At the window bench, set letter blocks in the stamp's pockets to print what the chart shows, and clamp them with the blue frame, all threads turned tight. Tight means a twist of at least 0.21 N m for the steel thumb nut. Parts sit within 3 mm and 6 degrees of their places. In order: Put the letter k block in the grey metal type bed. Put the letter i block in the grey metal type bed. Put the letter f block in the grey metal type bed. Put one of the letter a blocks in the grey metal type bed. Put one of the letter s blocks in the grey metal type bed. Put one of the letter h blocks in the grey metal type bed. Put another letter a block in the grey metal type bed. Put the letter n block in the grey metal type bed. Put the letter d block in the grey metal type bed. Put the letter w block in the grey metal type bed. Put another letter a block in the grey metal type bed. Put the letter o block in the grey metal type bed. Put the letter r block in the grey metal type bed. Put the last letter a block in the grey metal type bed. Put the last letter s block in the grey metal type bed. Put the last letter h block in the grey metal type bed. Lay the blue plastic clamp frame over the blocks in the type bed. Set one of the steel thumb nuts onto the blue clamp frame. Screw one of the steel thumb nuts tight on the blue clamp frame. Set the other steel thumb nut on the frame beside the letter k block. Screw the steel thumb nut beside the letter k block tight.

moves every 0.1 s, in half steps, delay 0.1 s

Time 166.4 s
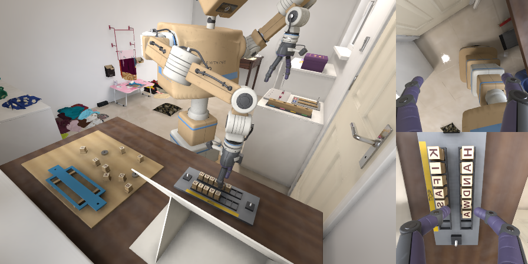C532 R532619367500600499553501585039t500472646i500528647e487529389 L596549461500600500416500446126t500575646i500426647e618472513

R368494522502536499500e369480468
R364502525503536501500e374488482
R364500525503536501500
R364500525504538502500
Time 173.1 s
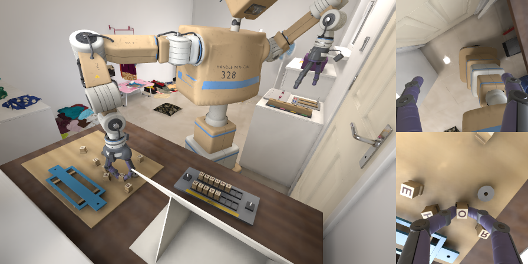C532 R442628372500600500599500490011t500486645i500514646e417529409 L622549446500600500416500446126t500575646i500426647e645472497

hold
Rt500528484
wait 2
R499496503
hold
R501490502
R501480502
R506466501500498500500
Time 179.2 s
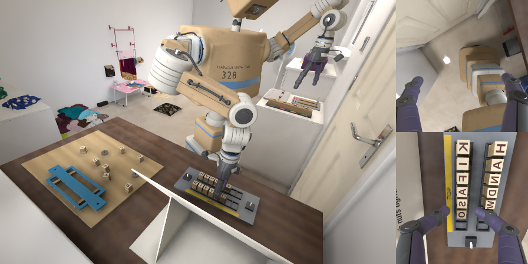C532 R527620358500600499547501588039t500472646i500527647e480527367 L623549446500600500416500446126t500575646i500426647e645471497

R388496542e399490511
R377498540e383494524
R370498533e378504534
R366498523e375508551
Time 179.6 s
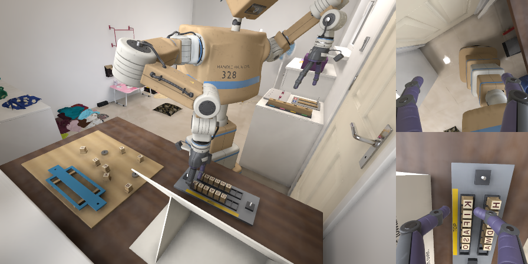C532 R506620365500600499547501588039t500472646i500527647e463526370 L622549446500600500416500446126t500575646i500426647e645471497

R361498512e375508566
R364496503
R363498491
R368498481
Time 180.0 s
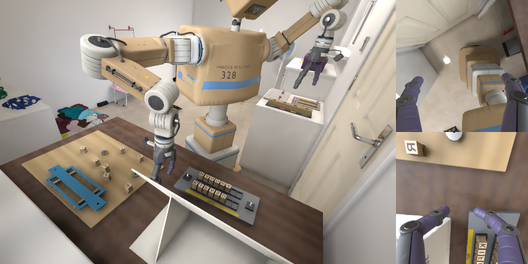C532 R475620367500600500547500588039t500472646i500527647e432528388 L622549446500600500416500446126t500575646i500426647e645472497

R381498475
R400500474
R429502478
R457504486
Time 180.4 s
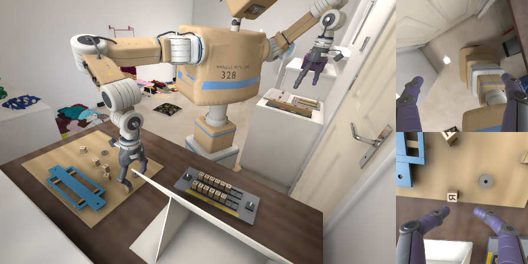C532 R453621362500600501547499588039t500472646i500527647e423530399 L622549446500600500416500446126t500575646i500426647e645472497

R481502494498500501500
hold
hold
hold
hold
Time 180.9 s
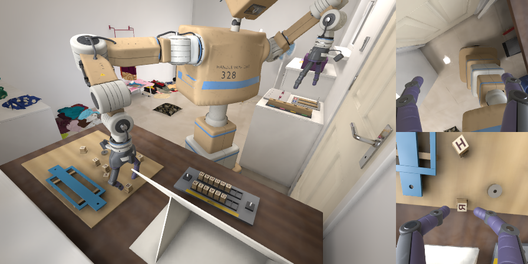C532 R451622361500600500547500588039t500472646i500527647e422530399 L622549446500600500416500446126t500575646i500426647e645472497

hold
R501494502
R503494501
hold
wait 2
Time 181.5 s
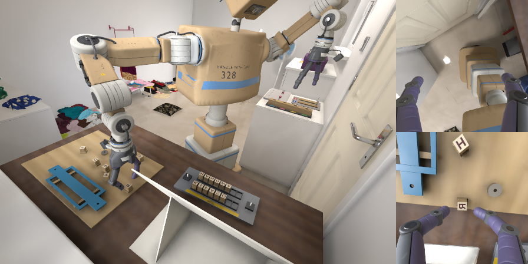C532 R451621360500600500547500588039t500472646i500527647e423530399 L622549446500600500416500446126t500575646i500426647e645472497

R501506504
R501516504
R501524504
R499524503
R499516503
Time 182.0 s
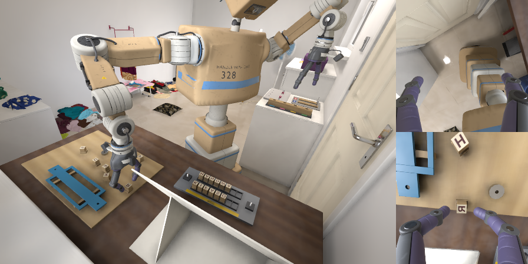C532 R451625361500600500547500588039t500472646i500527647e423530398 L622549446500600500416500446126t500575646i500426647e645472497

R499506503
R501500502
hold
hold
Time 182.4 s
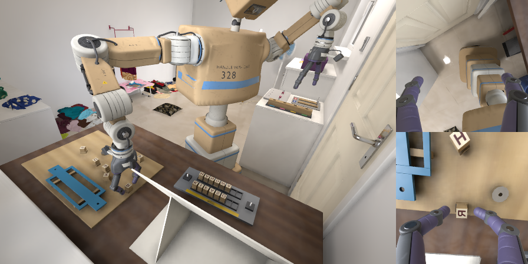C532 R451628361500600500547500588039t500472646i500527647e424530398 L622549446500600500416500446126t500575646i500426647e645472497

hold
Rt500504500i500495500
hold
Rt500504500i500495500
Rt500504500i500495500
Rt500504500i500495500
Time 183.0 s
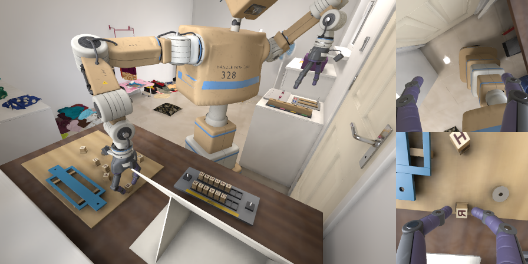C532 R451628361500600500547500588029t500476646i500522647e424530398 L622549446500600500416500446126t500575646i500426647e645472497

Rt500504501i500495500
Rt500504501i500495500
Rt500504500i500495500
Rt500506500i500495500
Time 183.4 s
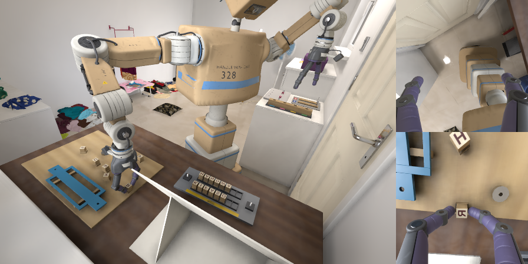C532 R451628361500600500547500588018t500482646i500516647e424530398 L622549446500600500416500446126t500575646i500426647e645472497

Rt500506500i500495500
Rt500506497i500490496
Rt500517491i500473486
Rt500527484i500460473
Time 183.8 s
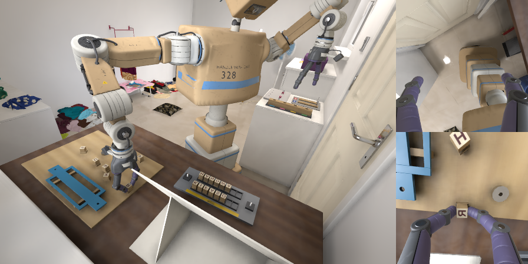C532 R451628361500600500547500588014t500484647i500515647e424530398 L622549446500600500416500446126t500575646i500426647e645472497

Rt500529483i500458471
Rt500529483
hold
hold
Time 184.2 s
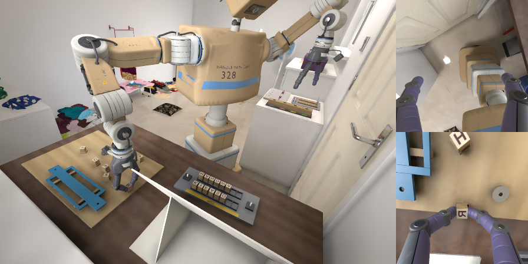C532 R451628361500600500547500588011t500486645i500514646e424530398 L622549446500600500416500446126t500575646i500426647e645472497

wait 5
R501492502
R499480503
R505466504
R513452505
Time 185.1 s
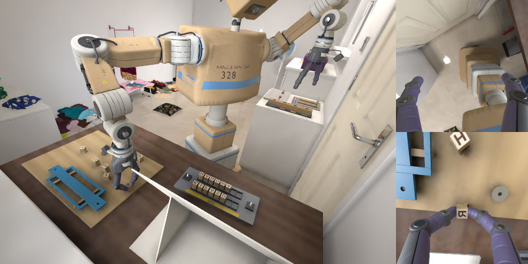C532 R451625361500600500547500588011t500486645i500514646e423530399 L622549446500600500416500446126t500575646i500426647e645472497

R532452512
R557466519
R585484525
R607494526
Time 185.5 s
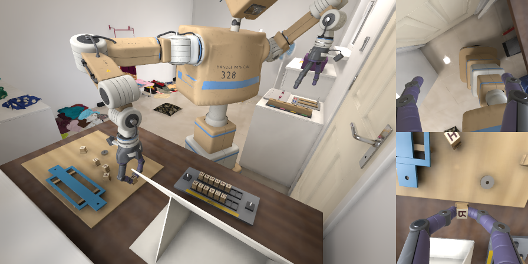C532 R458618362500600499547501588011t500486645i500514646e424529398 L622549446500600500416500446126t500575646i500426647e645472497

R622496523e569486424
R631496518e589482418
R632496509e606482418
R631496500
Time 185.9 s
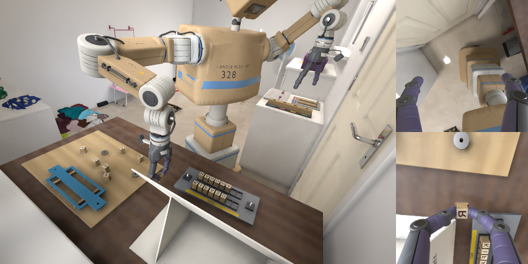C532 R482618366500600499547501588011t500486645i500514646e437527383 L622549446500600500416500446126t500575646i500426647e645471497

R631496490
R631496483
R627496474
R626496465
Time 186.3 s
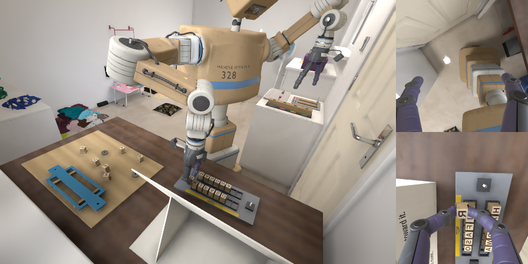C532 R508618364499600500547500588011t500486645i500514646e462525370 L622549446500600500416500446126t500575646i500426647e645472497

R614498461
R599498461499498498500
R575502468e584498506
R549504476e561502504
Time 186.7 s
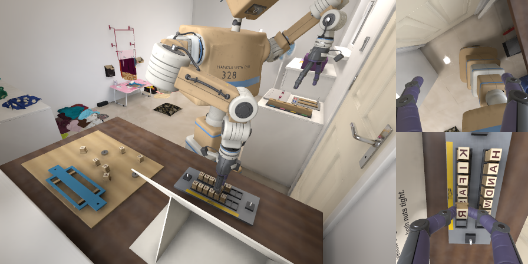C532 R532618356499600501547499588011t500486645i500514646e486526367 L623549446500600500416500446126t500575646i500426647e645471497

R524502486e532502505
Re513508501
hold
R498498501
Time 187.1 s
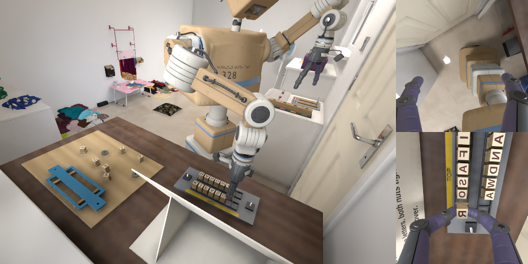C532 R539619352500600501546500589011t500486645i500514646e494526368 L623549446500600500416500446126t500575646i500426647e645471497

hold
hold
hold
R497498502
hold
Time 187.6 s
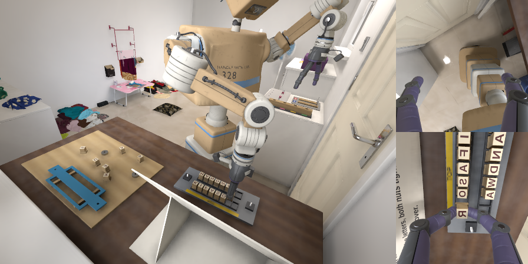C532 R539619352500600500546500589011t500486645i500514646e493526368 L623549446500600500416500446126t500575646i500426647e645472497

R497498502
hold
Rt500528485i500458471
hold
R498498504
R498508501504500499500
R498518501509502499500
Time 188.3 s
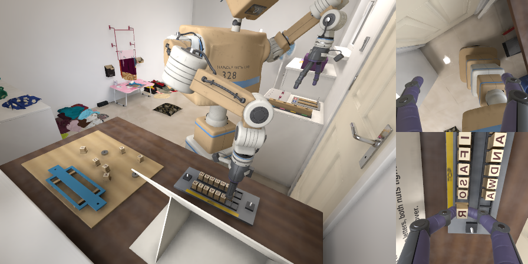C532 R539619352500600500546500589011t500486645i500513646e493527368 L623549446500600500416500446126t500575646i500426647e645472497

R498522501
R499520503
R499516503
R499512503
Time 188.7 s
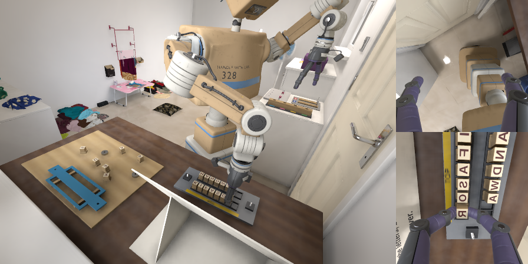C532 R539624352500600504547496588011t500486645i500513646e494529368 L623549446500600500416500446126t500575646i500426647e645472497

R499508503
R499504503
R499504503
R498504501
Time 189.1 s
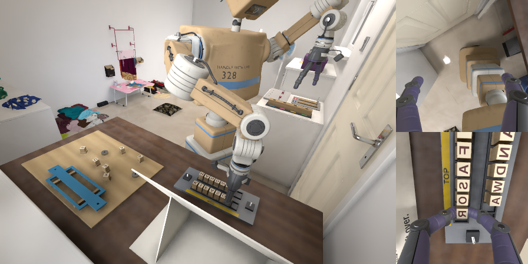C532 R539626352500600504547496588011t500486645i500513646e495531368 L622549446500600500416500446126t500575646i500426647e645472497

hold
hold
Rt500521490i500466480
Rt500508497i500487495
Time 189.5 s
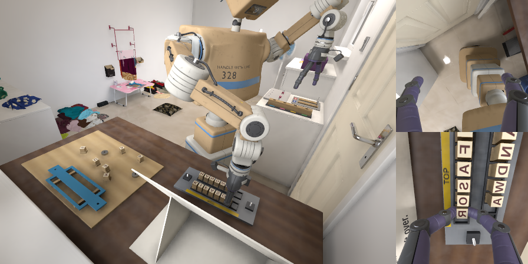C532 R539627352500600504547496588011t500486645i500514646e495532368 L623549446500600500416500446126t500575646i500426647e645472497

Rt500499500i500501500
Rt500497500i500503500
R499498503t500495500i500504500
R499494503t500487500i500512500
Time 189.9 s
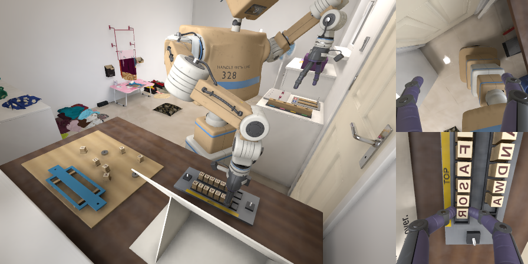C532 R539627352500600504547496588018t500482645i500517646e495532368 L623549446500600500416500446126t500575646i500426647e645472497

R499486503497500502500t500490500
R496476505492498503500i500507500
R484468508494496502500
R467464513498490501500t500500501
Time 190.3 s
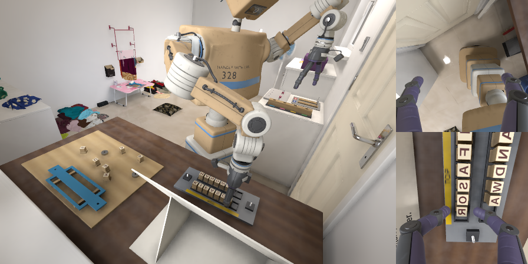C532 R538624352499600501546500589038t500472645i500527647e495530368 L623549446500600500416500446126t500575646i500426647e645472497

R437474521500482500500
R411486529500474500500e413484496
R389496539500468500500e397484502
R379498546501464502500e390490512
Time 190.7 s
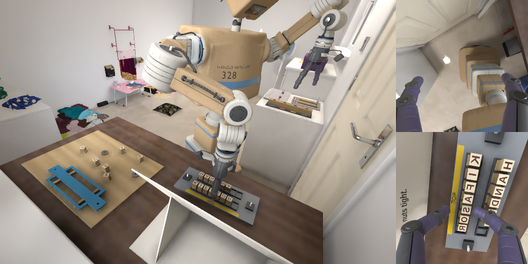C532 R521620358499600500530501595038t500472646i500527647e476525368 L622549446500600500416500446126t500575646i500426647e645471497

R371498552503460501500
R375498554503460501500
R377496554500462500500
R378498559500462500500
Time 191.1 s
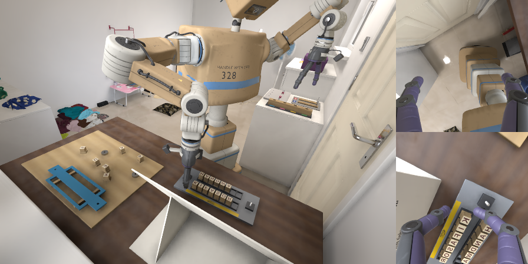C532 R495620369500600499502501600038t500472646i500527647e449526376 L622549446500600500416500446126t500575646i500426647e645472497

R382498561501462502500
R380498565501462502500
R384498567503462501500
R384498572502460499500
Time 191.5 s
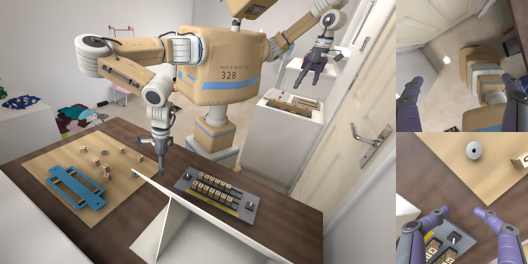C532 R470620382500600500475500597038t500472646i500527647e424530397 L622549446500600500416500446126t500575646i500426647e645472497

R387498572500460500500e422496638
R386498575501462502500e440466640 Le498498497
R385496576499462503500e458458645
R391496574498462501500
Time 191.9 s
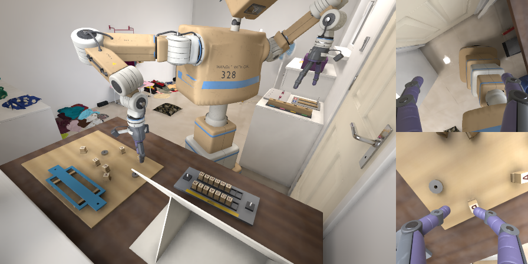C532 R450620395500600501453500588038t500472646i500527647e413528419 L622549446500600500416500446126t500575646i500426647e645471497

R403498571500464500500
R417502563500468500500
R442504547500478500500e506496576
R465504531498486501500e506500544
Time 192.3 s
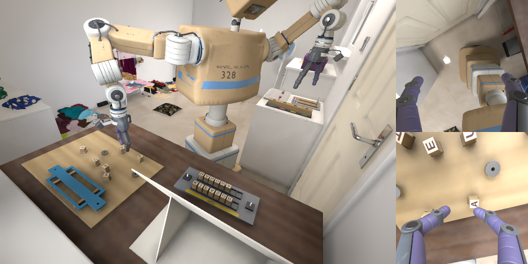C532 R431621409501600500433500575038t500472646i500527647e410522447 L622549446500600500416500446126t500575646i500426647e645472497

R483502514e504502519
hold
hold
hold
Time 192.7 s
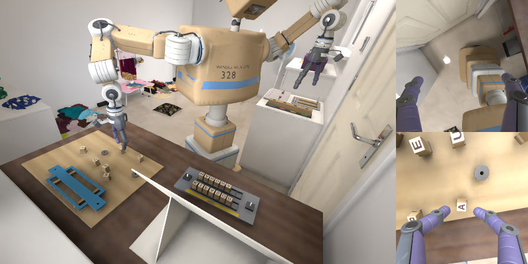C532 R428622411500600500430500572038t500472646i500527647e411522453 L622549446500600500416500446126t500575646i500426647e645472497

hold
hold
R502498503
R504498502
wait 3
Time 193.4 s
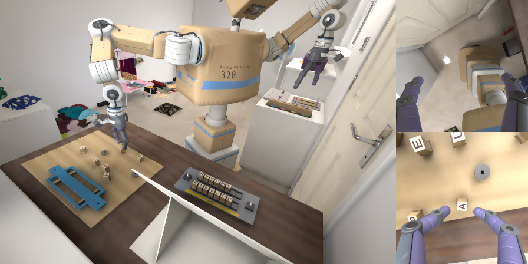C532 R428622411500600500430500572038t500472646i500527647e411522453 L622549446500600500416500446126t500575646i500426647e645472497

R499506503t500506500i500495500
R499516503
R501522502500500500500t500506500i500495500
R501524502t500506500i500495500
R499518503t500506500i500495500
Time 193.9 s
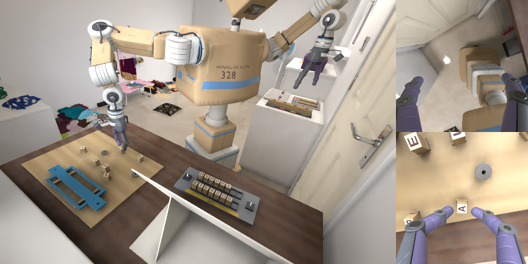C532 R428625411500600500431500572027t500478646i500522647e411524452 L622549446500600500416500446126t500575646i500426647e645472497

R501508502t500506500i500495500
R501500502t500506500i500495500
Rt500506500i500495500
R499498503t500506497i500491497
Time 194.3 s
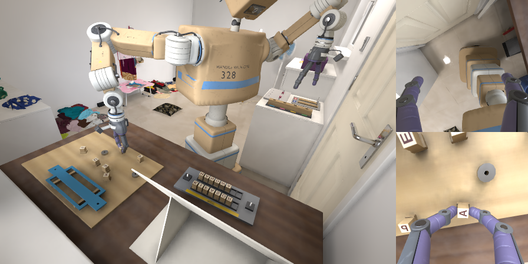C532 R428628411500600500430500572015t500486647i500518647e411526451 L622549446500600500416500446126t500575646i500426647e645472497

R499496503t500517491i500474487
R499488503t500527484i500460475
R501474502t500529482i500458472
R507458495500502500500t500529482i500458472
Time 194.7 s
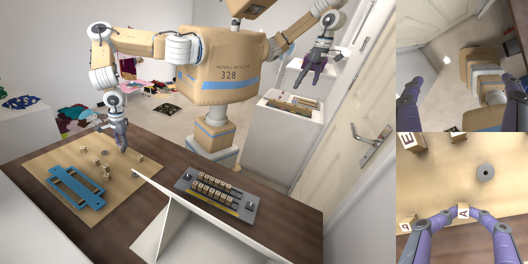C532 R428625411500600500431500572011t500488645i500516646e411524452 L622549446500600500416500446126t500575646i500426647e645472497

R518450488500506500500e499476488
R536460471500512500500t500528483i500457472e498494458
R554476451500520500500
R575488432500528500500
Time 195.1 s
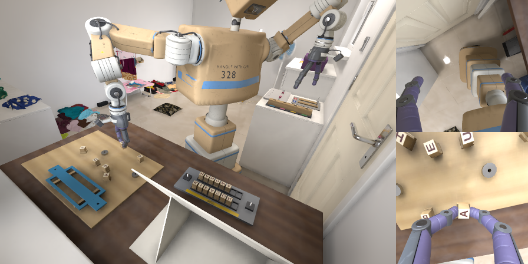C532 R435618405500600500437500577011t500489645i500516646e410522444 L622549446500600500416500446126t500575646i500426647e645472497

R592494423500532500500e512502354
R603498420500536500500e528512343
R608500424502536499500e546526348
R609496429500536500500e558532364
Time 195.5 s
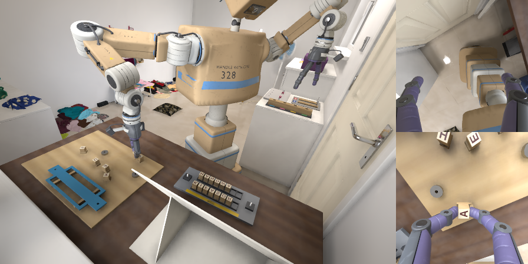C532 R454618389500600501457499590011t500489645i500516646e415525414 L622549445500600500416500446126t500575646i500426647e645471497

R611496429499538498500
R614496432499538498500
R616496436500536500500
R618496442498536501500e606510399
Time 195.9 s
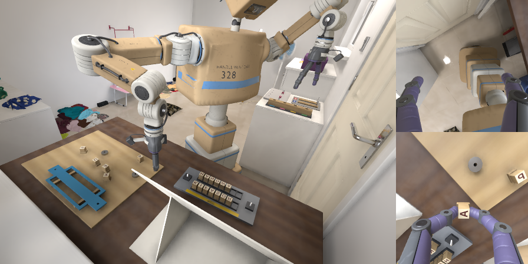C532 R477618374500600501481499598011t500489645i500516646e431530389 L622549446500600500416500446126t500575646i500426647e645471497

R620498445498536501500e618498410
R621496447497536499500e624480423
R623496453499536498500e626472436
R624496454497536499500e630482450
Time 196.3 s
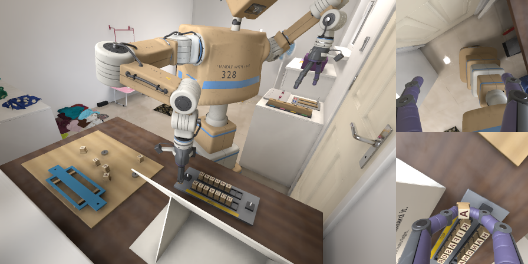C532 R503618362500600501508499600011t500489645i500516646e456527372 L622549446500600500416500446126t500575646i500426647e645471497

R620496459498536501500e631488464
R626496465499536498500e631488479
R624496466499534498500
R615498473499530498500
